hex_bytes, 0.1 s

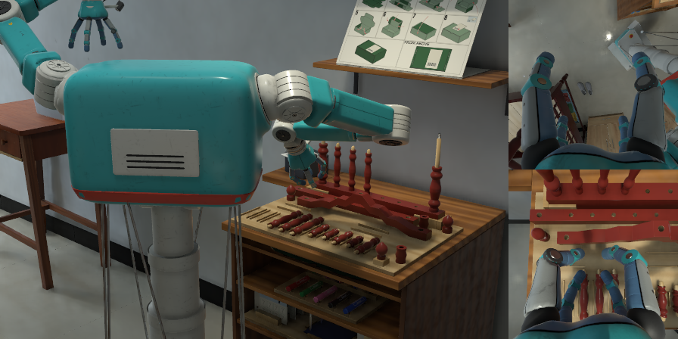R 162 616 1887, 37 83 41, 14 39 -91, 38, tips 0 -26 123, 25 0 123, 0 26 123, -26 0 123. L -463 242 2004, 0 100 0, 99 0 -11, 126, tips 0 73 123, 73 0 123, 0 -73 123, -73 0 123. Base. Camera 746, 0 30 95, 100 1 0

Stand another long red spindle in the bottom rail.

78482980575D760800B2D800800800800800800800800800800800800800800800800800800000800800800800800800800800800800800800800800800
